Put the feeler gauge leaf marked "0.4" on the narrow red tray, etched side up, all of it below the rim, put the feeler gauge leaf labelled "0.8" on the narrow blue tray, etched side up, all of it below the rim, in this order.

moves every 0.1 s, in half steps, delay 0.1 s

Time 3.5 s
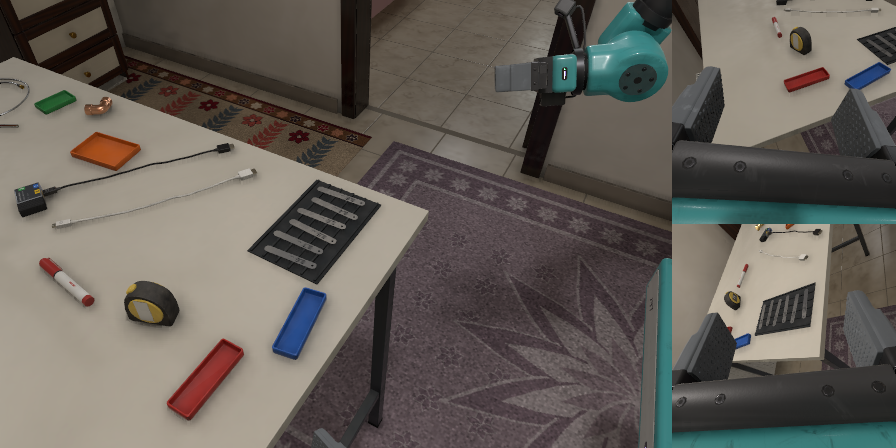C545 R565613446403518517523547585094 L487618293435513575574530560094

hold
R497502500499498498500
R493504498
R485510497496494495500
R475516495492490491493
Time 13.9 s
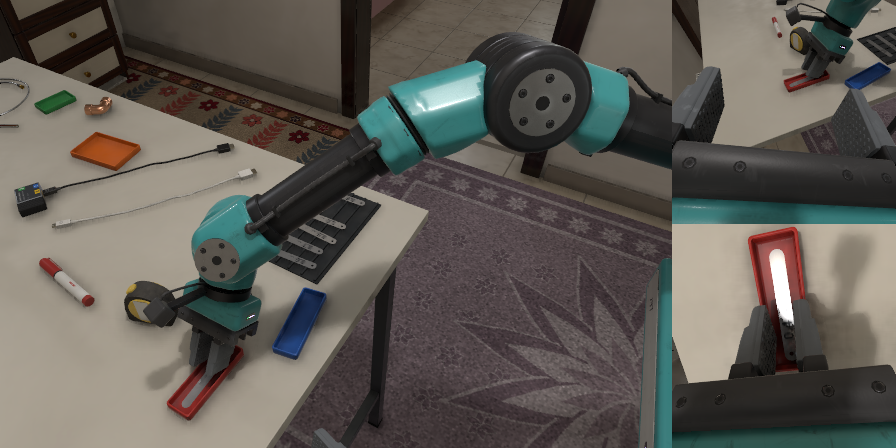C545 R456664348473585454414500551022 L487618293435513575574530560094

hold
hold
R504486505498502501500
R507470512497504503500
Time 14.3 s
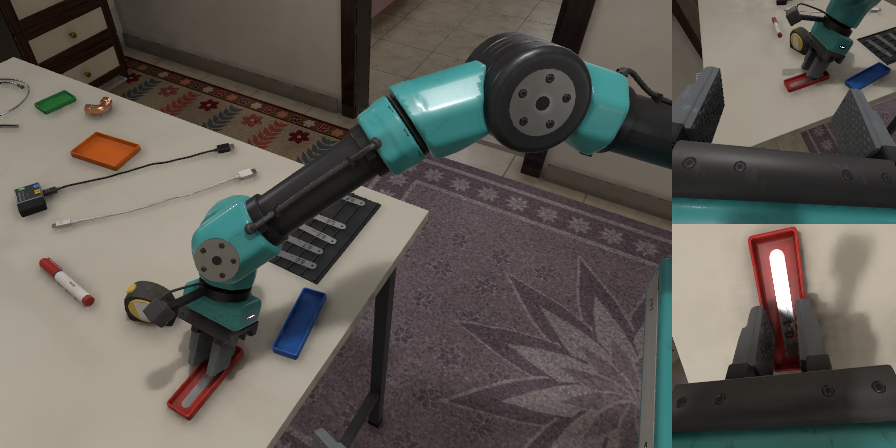C545 R456663348472584454414500551022 L487618293435513575574530560094

R515458534493514504500
R526456554487524506503
R535460570485530507500
R539470575488532505503
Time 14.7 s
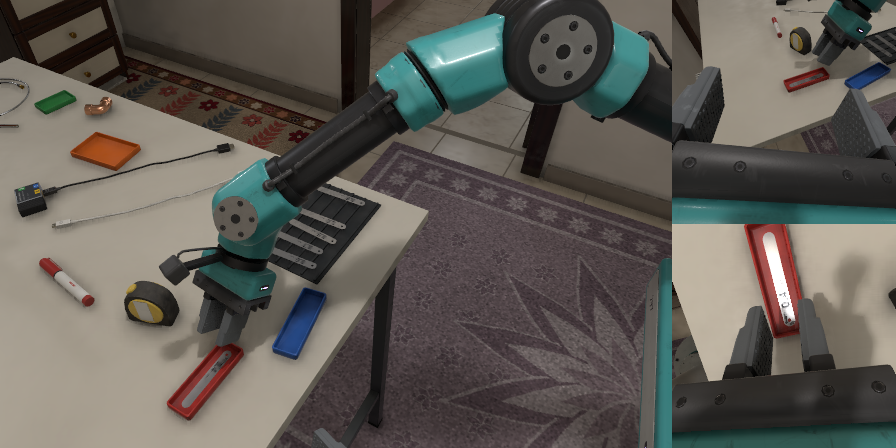C545 R460655357464580452421501562025 L487618293435513575574530560094

R537478573490532503500
R537482573490532503504
R539486575490534503500
R537490573493534504503
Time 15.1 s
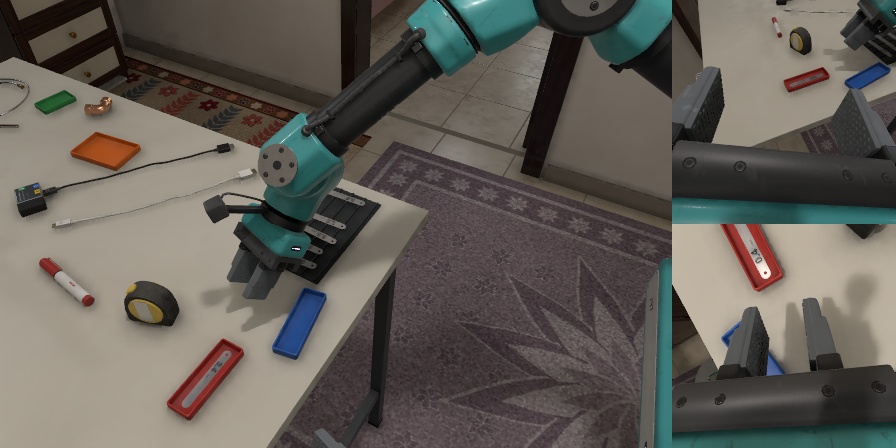C545 R469650373450575456439505579032 L487618293435513575574530560094

R537492573494532502500
R539492572495534504503
R538494570497534503500
R538496570498534501504
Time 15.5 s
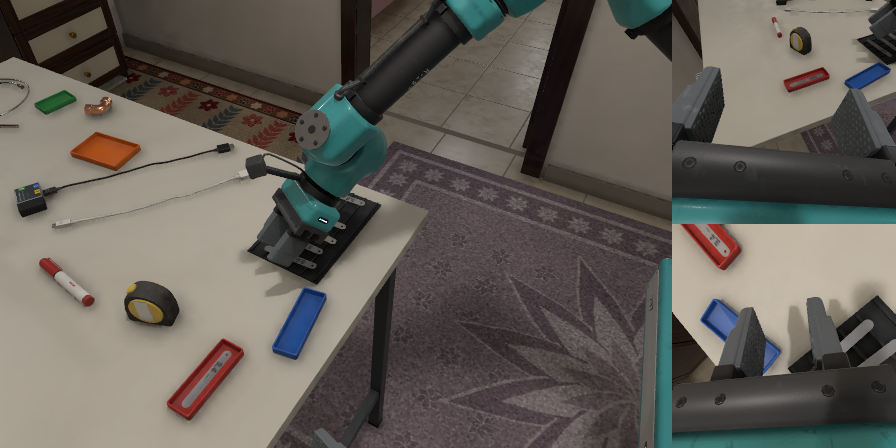C545 R477649389437571468461507592038 L487618293435513575574530560094

R536498571498534501500
R536500569498534501503
R538502570501536502500
R539504569503536500503
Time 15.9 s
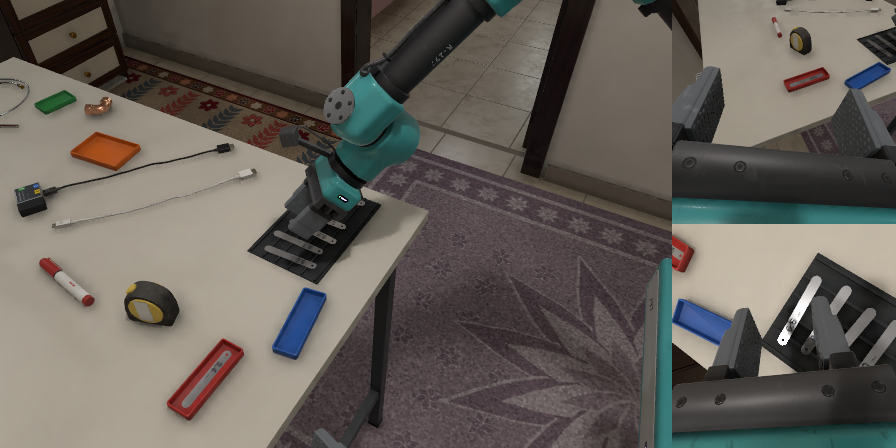C545 R485648405430570484485508599045 L487618293435513575574530560094

R541504568503534500500
R539504566503534500500
R538506567504534499500
R537508566504534499500
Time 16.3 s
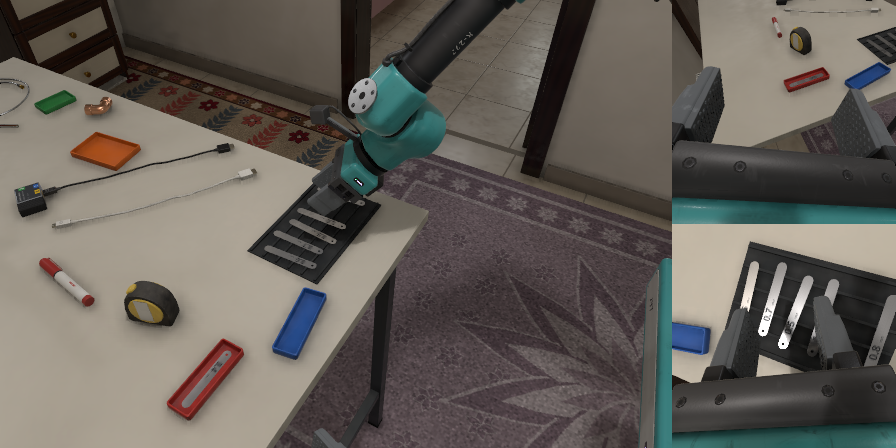C545 R493649420428570504512506599048 L487618293435513575574530560094

R538510565506534498500
R537512563505534496503
R530514555505530496500
R526514546505526496500
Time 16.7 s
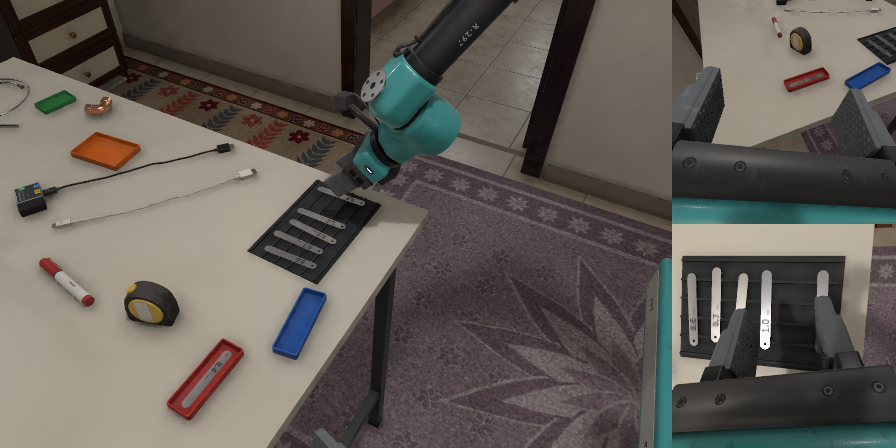C545 R501651434433570524536503593051 L487618293435513575574530560094

R518516532505518496500
R510514518503512497500
R504508505
R501502502
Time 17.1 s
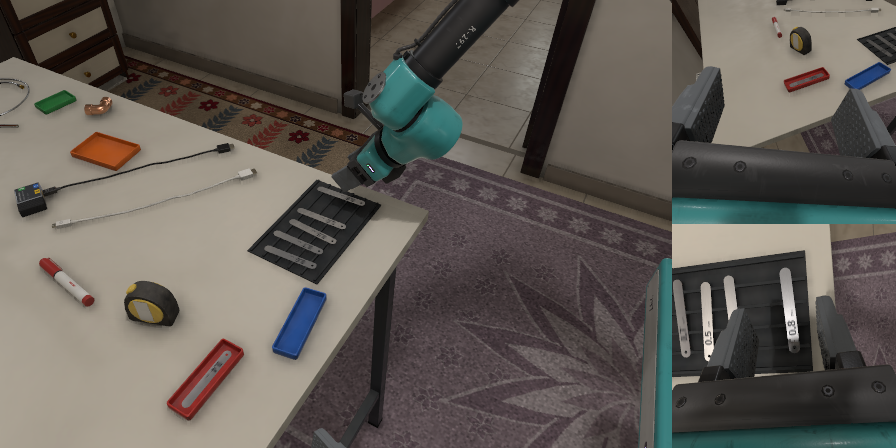C545 R505654440438571533547500588051 L487618293435513575574530560094

hold
hold
R500510500500500500486
R500520500500500500474
R500532500
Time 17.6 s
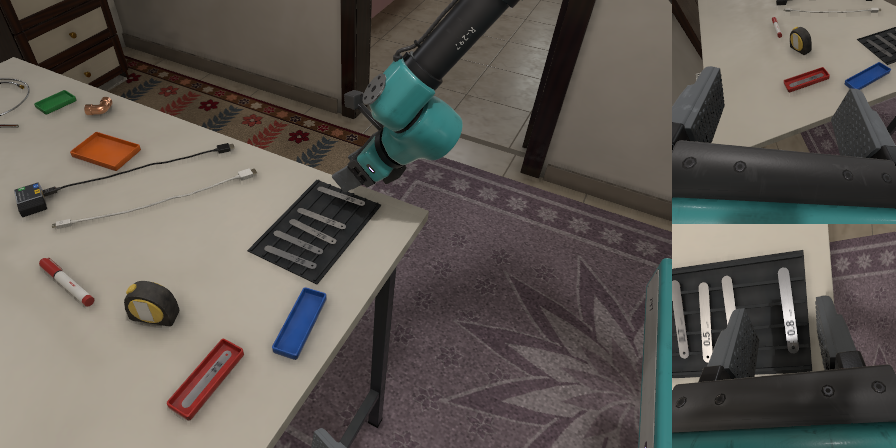C545 R505655440438571533547500588042 L487618293435513575574530560094

R500536500
R500536500
R500530500
R500526500
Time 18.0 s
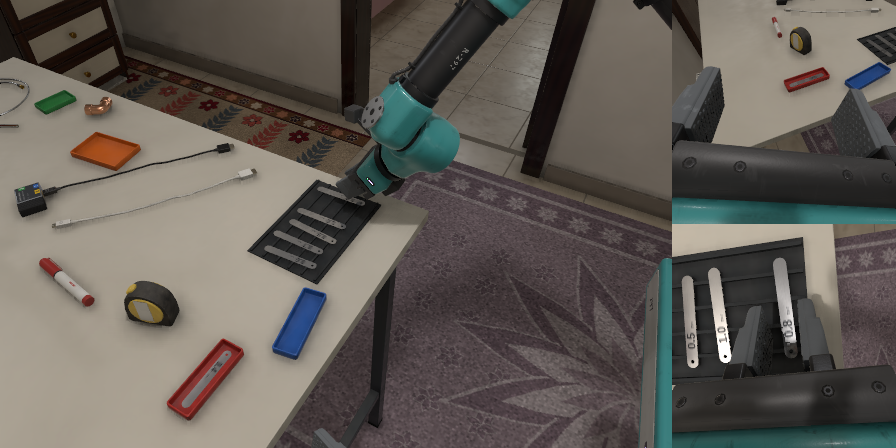C545 R505662440438571533547500588025 L487618293435513575574530560094

R500518500
R500512500
R500508500
R500504500
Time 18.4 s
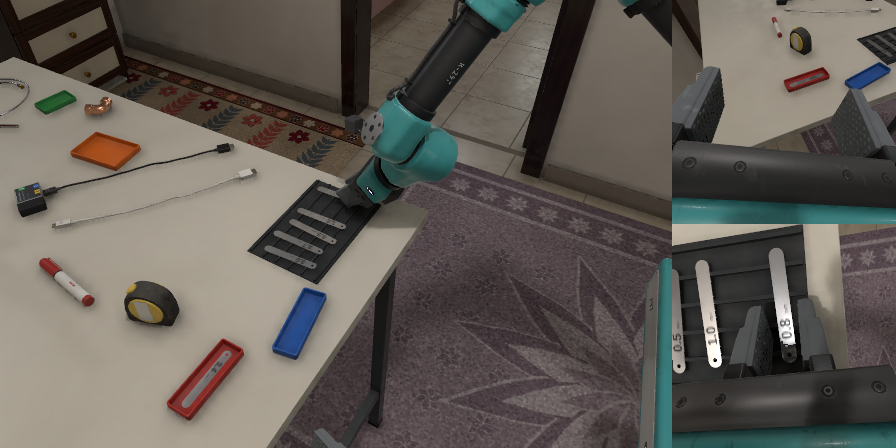C545 R504666440438571533547500588025 L487618293435513575574530560094

hold
hold
R500500500499500498475
hold
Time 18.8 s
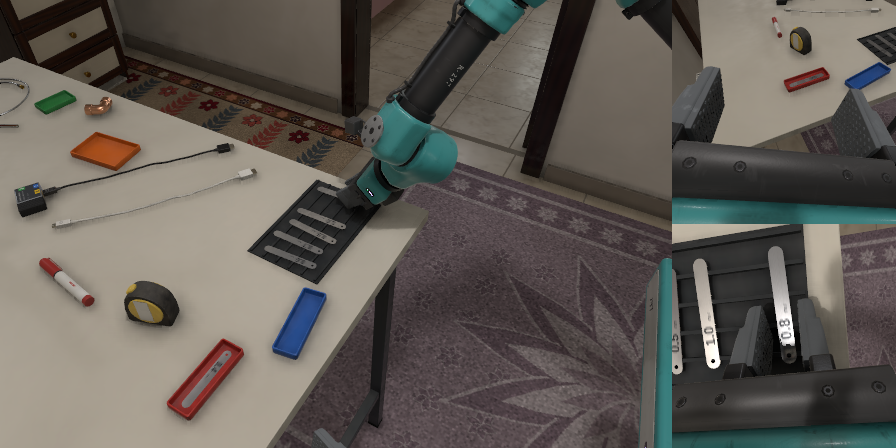C545 R504667440438571533547500588025 L487618293435513575574530560094

hold
hold
hold
hold
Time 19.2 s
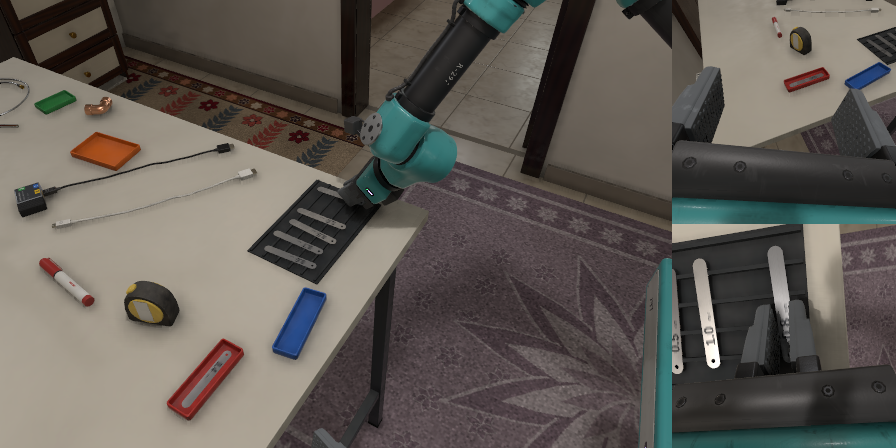C545 R504667440438571533547500588012 L487618293435513575574530560094

R502488499501498502500
R499476496500496503500
R495464488500488503500
R493460480498478501500
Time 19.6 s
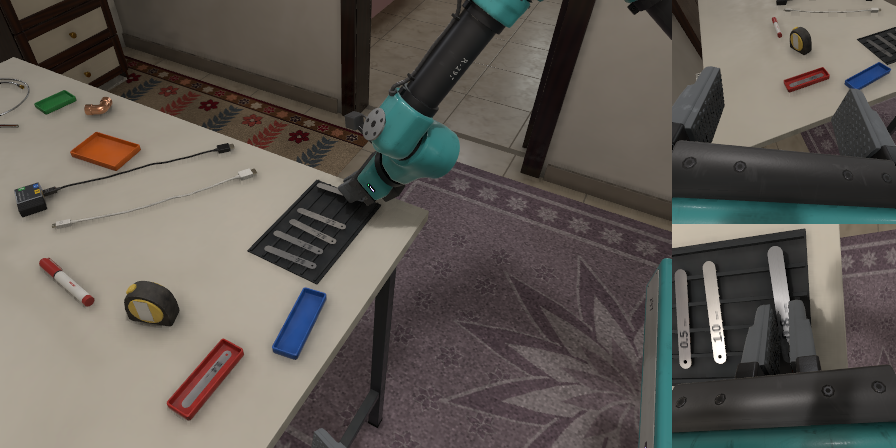C545 R504663439437571532545501589012 L487618293435513575574530560094

R490456469497470500500
R487462459497466500500
R484468453497464500500
R483472452499464498500
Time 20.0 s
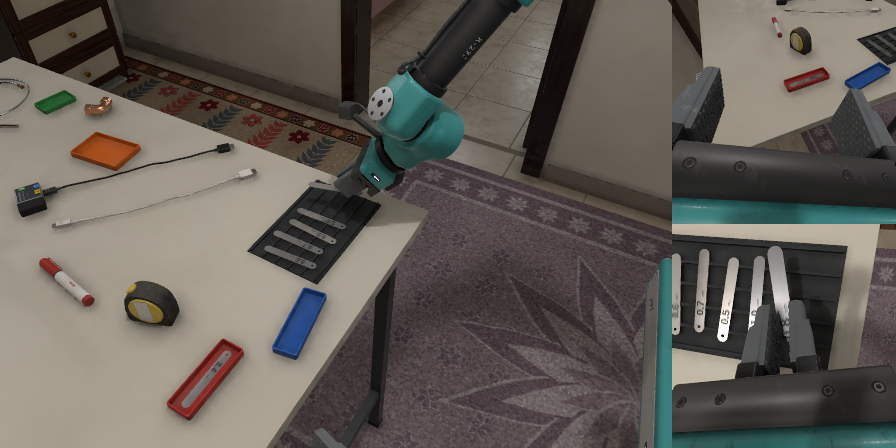C545 R502655431431571516524502597012 L487618293435513575574530560094

R483476449499464498500
R485480447499464498500
R485484447500464497500
R482486447500464497500
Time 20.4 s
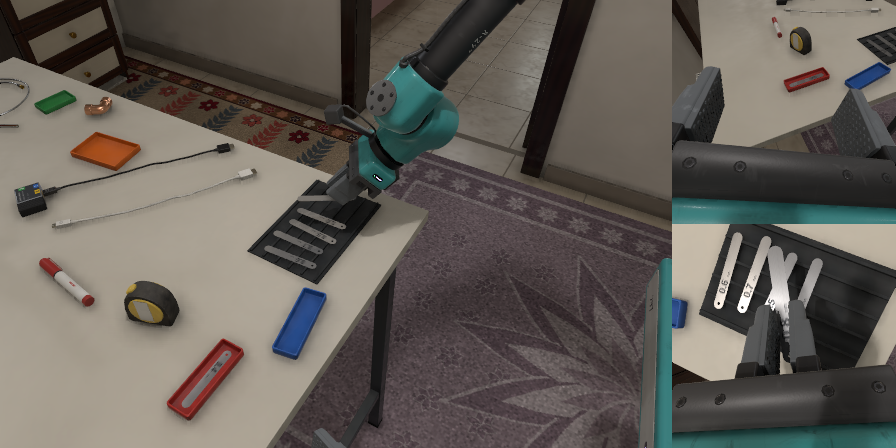C545 R498649419431572495493501600012 L487618293435513575574530560094

R482488447500464497500
R484488446500464497500
R485492445502464496500
R484494446502464496500
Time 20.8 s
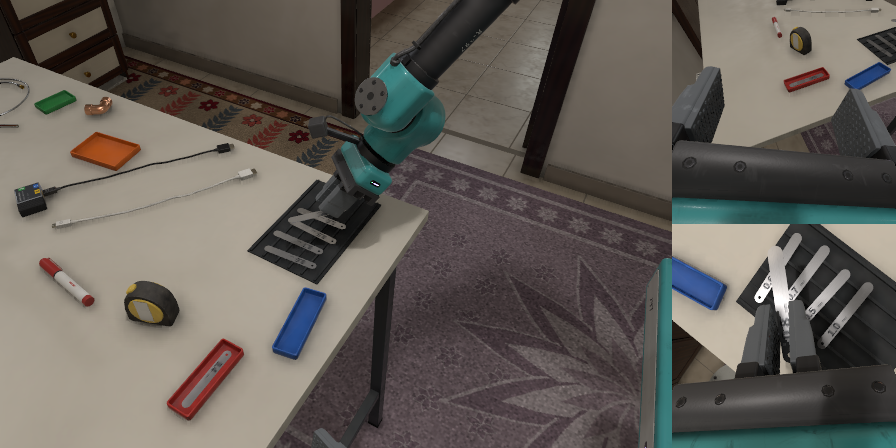C545 R495647408436574480470501595012 L487618293435513575574530560094

R485496447502466496500
R486494446503466497500
R488498448503464497500
R486498446503464497500
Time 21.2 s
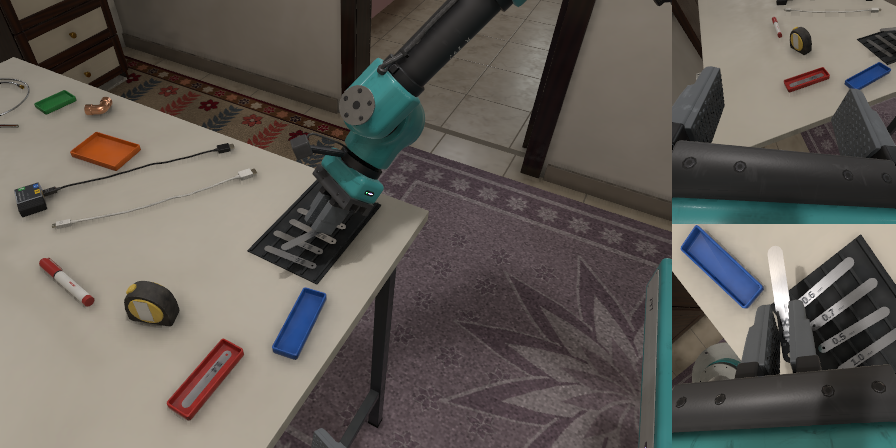C545 R492647395447577464443499582012 L487618293435513575574530560094

R486500446503464497500
R488502448505464496500
R488504448505466496500
R488504448505466496500
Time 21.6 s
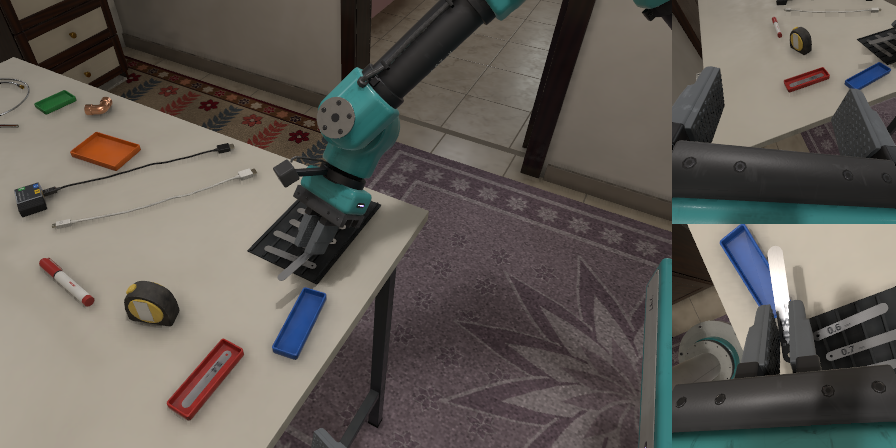C545 R489647384460580455424499564012 L487618293435513575574530560094

R488506448505466496500
R489508449505466496500
R490512454505468496500
R492512462505474496500
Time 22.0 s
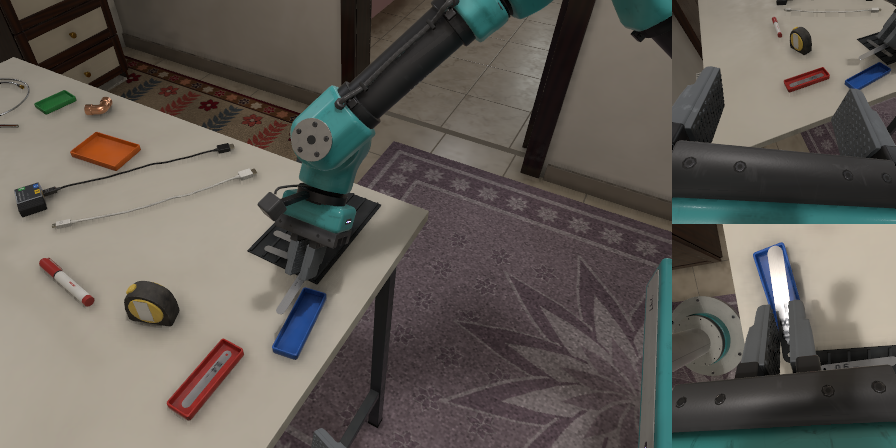C545 R487648374473582450411499546012 L487618293435513575574530560094

R495512475503482497500
R497510487503488497500
R499506496
hold
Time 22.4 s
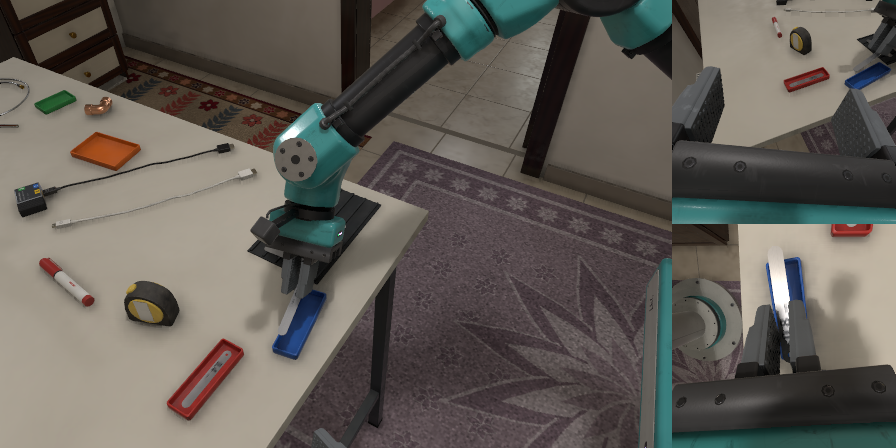C545 R486651369482584450406500534012 L487618293435513575574530560094

hold
R500508503
R502520506
R505532512
R506536516
